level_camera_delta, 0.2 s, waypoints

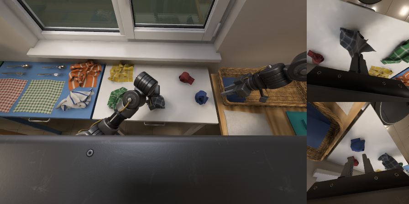R 378 559 333, -33 91 24, -60 0 -80, 28. L -21 610 336, 4 96 28, -100 4 1, 3. Base. Head 0 64. Camera 1539, 0 90 43, 100 0 0

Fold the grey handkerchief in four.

R500500500 L479524501497502504501 B500500500
